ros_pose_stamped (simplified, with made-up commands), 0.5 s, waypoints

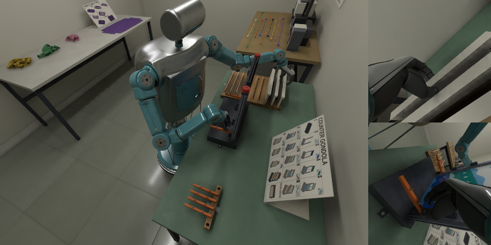R 406 27 860, 41 16 -90, -37 93 -1, 19, tips 14 30 124, 24 64 126, 7 64 125. L 462 686 837, 1 0 -100, -94 -34 -1, 25, tips 15 -27 124, 23 -66 125, 6 -67 125. Base. Camera 699 -564 1600, -50 45 -74, 71 70 -5
right_pose: {position: {x: 0.4063, y: 0.0275, z: 0.8604}, orientation: {x: -0.186, y: 0.956, z: 0.040, w: 0.222}}
right_gripper: {position: 0.0187}
right_thumb: {thumb_x: 0.0145, thumb_y: 0.0300, thumb_z: 0.1240}
right_index: {index_x: 0.0239, index_y: 0.0636, index_z: 0.1255}
right_middle: {middle_x: 0.0070, middle_y: 0.0639, middle_z: 0.1253}
left_pose: {position: {x: 0.4621, y: 0.6864, z: 0.8367}, orientation: {x: -0.819, y: 0.574, z: -0.003, w: 0.002}}
left_gripper: {position: 0.0248}
left_thumb: {thumb_x: 0.0151, thumb_y: -0.0268, thumb_z: 0.1244}
left_index: {index_x: 0.0234, index_y: -0.0662, index_z: 0.1249}
left_middle: {middle_x: 0.0063, middle_y: -0.0670, middle_z: 0.1251}
base: {forward: 0.0000, left: 0.0000, turn_left: 0.000}

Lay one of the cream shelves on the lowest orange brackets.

right_gripper: {position: 0.0186}
right_thumb: {thumb_x: 0.0146, thumb_y: 0.0297, thumb_z: 0.1240}
right_index: {index_x: 0.0240, index_y: 0.0633, index_z: 0.1255}
right_middle: {middle_x: 0.0069, middle_y: 0.0640, middle_z: 0.1253}
left_pose: {position: {x: 0.4623, y: 0.6865, z: 0.8363}, orientation: {x: -0.819, y: 0.574, z: -0.003, w: 0.002}}
left_gripper: {position: 0.0156}
left_thumb: {thumb_x: 0.0152, thumb_y: -0.0305, thumb_z: 0.1235}
left_index: {index_x: 0.0234, index_y: -0.0612, index_z: 0.1249}
left_middle: {middle_x: 0.0073, middle_y: -0.0638, middle_z: 0.1253}
